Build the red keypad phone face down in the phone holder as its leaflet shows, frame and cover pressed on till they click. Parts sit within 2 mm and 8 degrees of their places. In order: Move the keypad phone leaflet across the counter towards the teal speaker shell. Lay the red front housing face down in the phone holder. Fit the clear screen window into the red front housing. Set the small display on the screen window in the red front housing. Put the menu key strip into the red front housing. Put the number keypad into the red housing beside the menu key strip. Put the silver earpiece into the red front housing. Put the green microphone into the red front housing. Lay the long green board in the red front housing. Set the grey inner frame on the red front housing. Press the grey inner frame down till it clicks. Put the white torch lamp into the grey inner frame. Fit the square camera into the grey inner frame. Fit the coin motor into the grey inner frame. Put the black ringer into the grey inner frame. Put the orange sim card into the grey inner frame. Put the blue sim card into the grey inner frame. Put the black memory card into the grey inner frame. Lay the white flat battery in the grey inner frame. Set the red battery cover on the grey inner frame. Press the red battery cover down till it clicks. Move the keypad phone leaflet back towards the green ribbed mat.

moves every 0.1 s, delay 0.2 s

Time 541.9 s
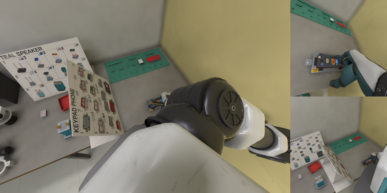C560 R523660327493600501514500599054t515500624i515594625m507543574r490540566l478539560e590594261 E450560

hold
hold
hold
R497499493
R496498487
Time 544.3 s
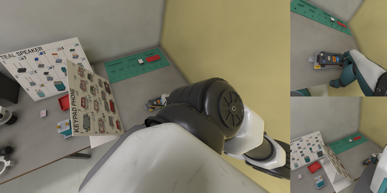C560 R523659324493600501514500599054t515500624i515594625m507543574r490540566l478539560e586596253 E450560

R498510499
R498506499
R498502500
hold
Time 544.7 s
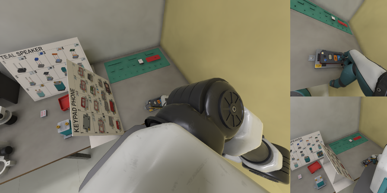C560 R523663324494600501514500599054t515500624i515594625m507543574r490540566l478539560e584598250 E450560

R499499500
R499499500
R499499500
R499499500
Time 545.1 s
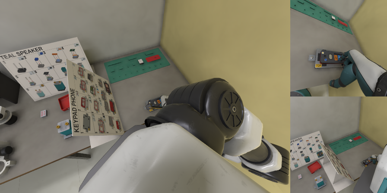C560 R523663324493600501514500599054t515500624i515594625m507543574r490540566l478539560e584598250 E450560

hold
R500497500
R502491500
R504486499
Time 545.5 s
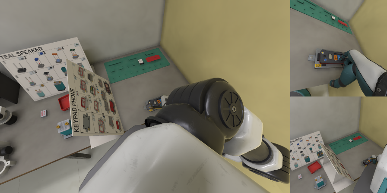C560 R523663324493600501514500599054t515500624i515594625m507543574r490540566l478539560e585598251 E450560

R503489499
hold
hold
hold
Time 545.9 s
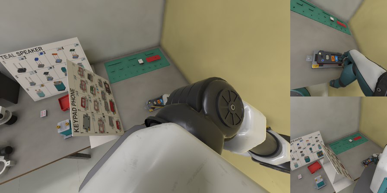C560 R525660324493600501514500599054t515500624i515594625m507543574r490540566l478539560e590593256 E450560

hold
hold
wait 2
R490498497
R483498495
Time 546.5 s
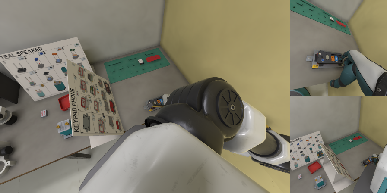C560 R525660324493600501514500599054t515500624i515594625m507543574r490540566l478539560e590593256 E450560

R485499495
R492499497
hold
R499499501
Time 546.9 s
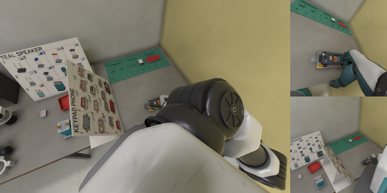C560 R520659323494600501514500599054t515500624i515594625m507543574r490540566l478539560e581601246 E450560

hold
hold
hold
hold
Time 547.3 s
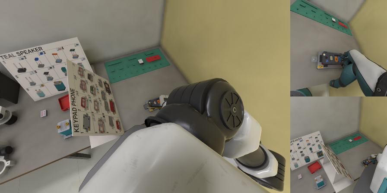C560 R520660323493600501514500599054t515500624i515594625m507543574r490540566l478539560e581601246 E450560

hold
hold
hold
hold
hold
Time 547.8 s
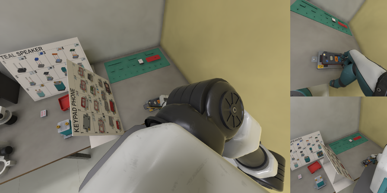C560 R520659323493600501514500599054t515500624i515594625m507543574r490540566l478539560e581601246 E450560

R498504499
R498509499
R499509499
R499506500
hold
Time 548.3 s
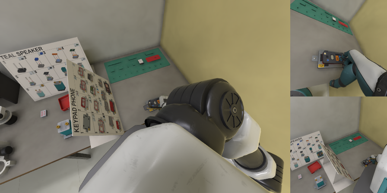C560 R520662322493600501514500599054t515500624i515594625m507543574r490540566l478539560e580602245 E450560

hold
hold
R499499500
R500499500
R501499500
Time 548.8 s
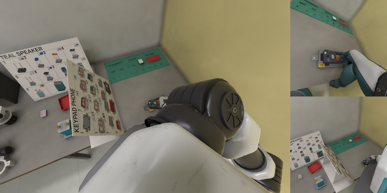C560 R520663323493600501514500599054t515500624i515594625m507543574r490540566l478539560e580602245 E450560

hold
R500499501
hold
R499498500500500500500
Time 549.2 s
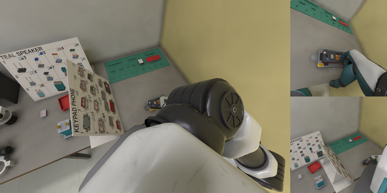C560 R521663323493600501514500599054t515500624i515593625m507543574r490540566l478539560e581601247 E450560

R501491499
R504485498
R503488498
hold
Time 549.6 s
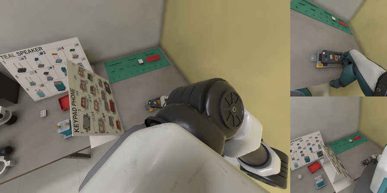C560 R523661323493600501514500599054t515500624i515593625m507543574r490540566l478539560e585597249 E450560

R498499500
R498499500
hold
hold
hold
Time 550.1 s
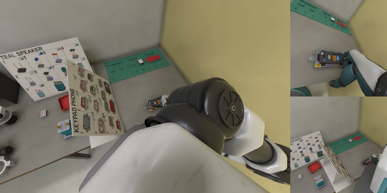C560 R523659323493600501514500599054t515500624i515593625m507543574r490540566l478539560e586596250 E450560

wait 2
R499499505
R499499511
R499499513
R499499511
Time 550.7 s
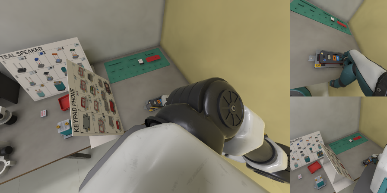C560 R523659325493600501514500599054t515500624i515593625m507543574r490540566l478539560e588595256 E450560

R499499506
hold
hold
hold
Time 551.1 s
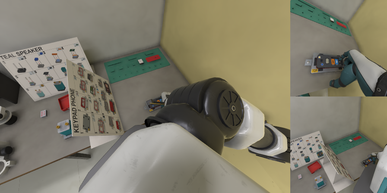C560 R523660328493600501514500599054t515500624i515593625m507543574r490540566l478539560e590593262 E450560

hold
hold
hold
hold
hold
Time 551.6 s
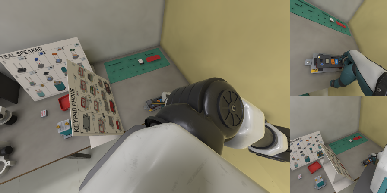C560 R523659328493600501514500599054t515500624i515593625m507543574r490540566l478539560e590593262 E450560

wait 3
R498504500
R497509499
R497509499
R498506499
hold
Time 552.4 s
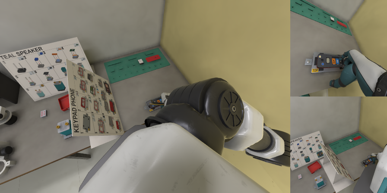C560 R523662327493600501514500599054t515500624i515593625m507543574r490540566l478539560e588596259 E450560

hold
R499499500
hold
R500499500
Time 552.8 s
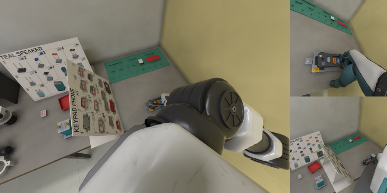C560 R523663328493600501514500599054t515500624i515593625m507543574r490540566l478539560e588596258 E450560

R500499500
R500499500
R500499500
hold
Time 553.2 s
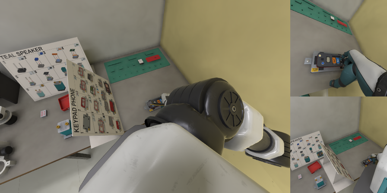C560 R524663328493600501514500599054t515500624i515593625m507543574r490540566l478539560e589595259 E450560

R499498500
R502492500
R504486499
R503488499
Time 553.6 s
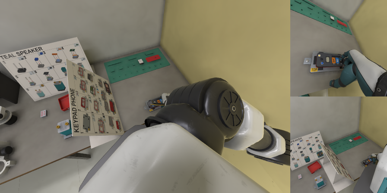C560 R525662328493600501514500599054t515500624i515593625m507543574r490540566l478539560e591593262 E450560

hold
hold
R497498499
hold
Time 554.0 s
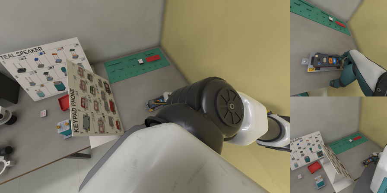C560 R526660327493600501514500599054t515500624i515593625m507543574r490540566l478539560e594588267 E450560

hold
hold
hold
hold
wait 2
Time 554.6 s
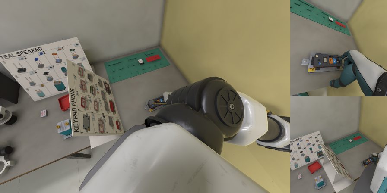C560 R526659328493600501514500599054t515500624i515593625m507543574r490540566l478539560e594588267 E450560

hold
hold
hold
R495500501
R492500501
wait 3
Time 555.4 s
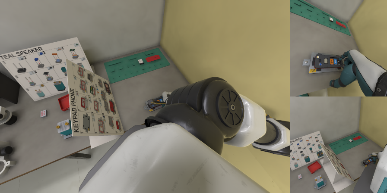C560 R524660328493600501514500599054t515500624i515593625m507543574r490540566l478539560e592591264 E450560

R498499500
hold
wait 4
R498504499
R498509499
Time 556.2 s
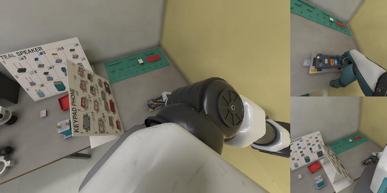C560 R524660328493600501514500599054t515500624i515593625m507543574r490540566l478539560e592591265 E450560

R498509499
R499506500
R498502500
hold
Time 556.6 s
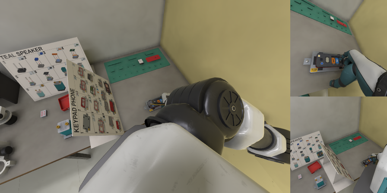C560 R524663328493600501514500599054t515500624i515593625m507543574r490540566l478539560e590594261 E450560

R499499500
R500499500
R500499500
R500499500
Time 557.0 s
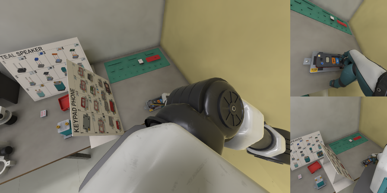C560 R525663328493600501514500599054t515500624i515593625m507543574r490540566l478539560e590594261 E450560

R500499500
R500499500
hold
R499498500
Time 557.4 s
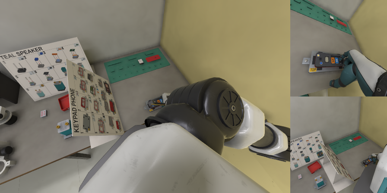C560 R525663328493600501514500599054t515500624i515593625m507543574r490540566l478539560e591593263 E450560

R502491499
R505485499
R503489499
hold
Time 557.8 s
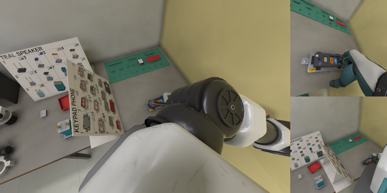C560 R527660328493600501514500599054t515500624i515593625m507543574r490540566l478539560e595586269 E450560

hold
R497498499
hold
hold
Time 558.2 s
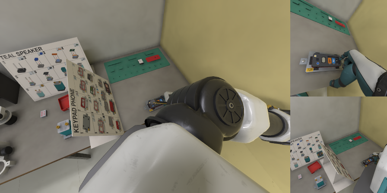C560 R527659328493600501514500599054t515500624i515593625m507543574r490540566l478539560e596585271 E450560

hold
hold
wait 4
R490499502
R483499503
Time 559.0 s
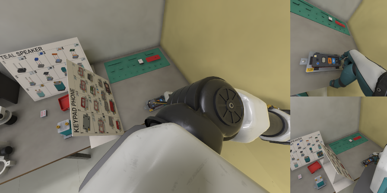C560 R527659328493600501514500599054t515500624i515593625m507543574r490540566l478539560e596585271 E450560

R485499502
hold
hold
hold
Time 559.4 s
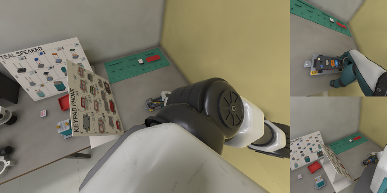C560 R523659329493600501514500599054t515500624i515593625m507543574r490540566l478539560e591594264 E450560

hold
R498499499
hold
hold
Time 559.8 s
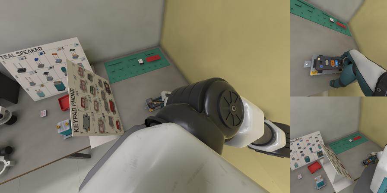C560 R523660329493600501514500599054t515500624i515593625m507543574r490540566l478539560e590593264 E450560

hold
hold
R498505500
R497509499
R497509498
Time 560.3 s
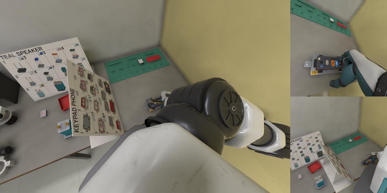C560 R523660329493600501514500599054t515500624i515593625m507543574r490540566l478539560e590594263 E450560

R498506499
hold
hold
R499499499
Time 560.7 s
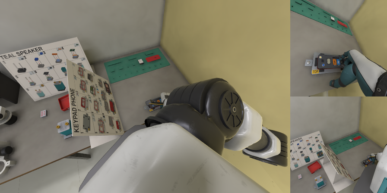C560 R523663329493600501514500599054t515500624i515593625m507543574r490540566l478539560e588597260 E450560

R500499499
R500499499
R500499499
R500499499
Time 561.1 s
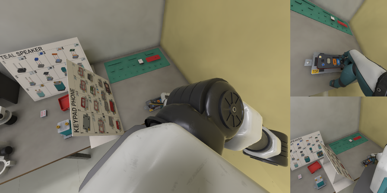C560 R523663329493600501514500599054t515500624i515593625m507543574r490540566l478539560e588596260 E450560

hold
hold
R499497499
R502491499
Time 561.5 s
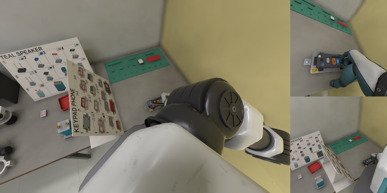C560 R524663329493600501514500599054t515500624i515593625m507543574r490540566l478539560e589595261 E450560

R505486499
R503489499
hold
hold
